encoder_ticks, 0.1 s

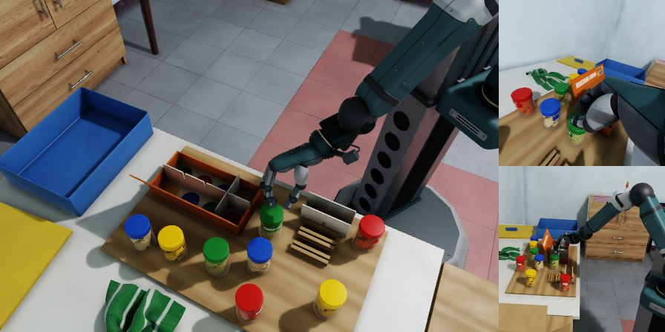R joints 97 32 108 -11 45, 20 -644 924, 38 -41 -83, -66 -75 7, 13, tips 15 33 124, 21 62 125, 4 61 125. Torso joints 578. Base. Camera 376 -934 1632, -53 31 -79, 51 86 0
3148,2415,3272,1919,2559,13,15,33,124,21,62,125,4,61,125,578,0,0,2048

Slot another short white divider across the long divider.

3147,2416,3270,1920,2560,14,15,33,124,21,62,125,4,61,125,578,-46,-2,2099
